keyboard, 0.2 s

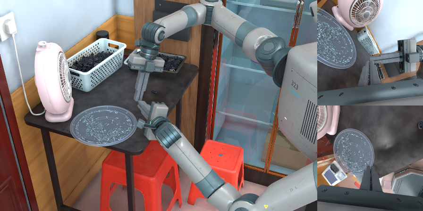R -80 885 1322, -23 94 -25, 89 31 33, 3. L -64 888 1277, -38 14 91, 23 -94 24, 3. Camera 993, 0 57 82, 100 0 0

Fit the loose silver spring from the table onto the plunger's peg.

R> d1 s2 x3 L> x2
